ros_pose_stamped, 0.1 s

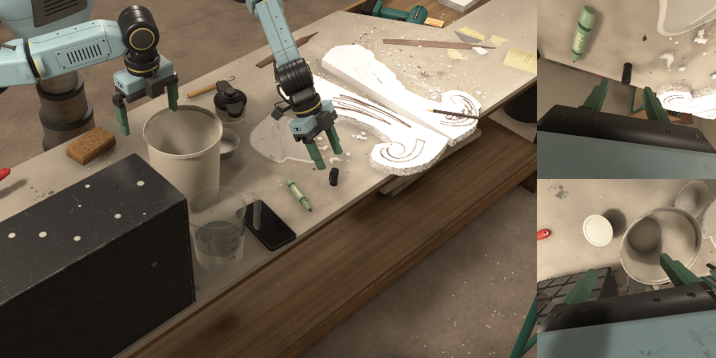R 485 -33 1018, 0 0 -100, 0 100 0, 110. L 680 317 834, 50 10 -86, -18 98 1, 59. Camera 1531 -655 1975, -53 49 -69, 67 75 1
right_pose: {position: {x: 0.4852, y: -0.0325, z: 1.0183}, orientation: {x: -0.001, y: -1.000, z: 0.000, w: 0.000}}
right_gripper: {position: 0.1100}
left_pose: {position: {x: 0.6797, y: 0.3166, z: 0.8343}, orientation: {x: -0.087, y: 0.961, z: 0.027, w: 0.261}}
left_gripper: {position: 0.0589}

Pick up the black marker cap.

left_pose: {position: {x: 0.6815, y: 0.3164, z: 0.8313}, orientation: {x: -0.087, y: 0.961, z: 0.027, w: 0.261}}
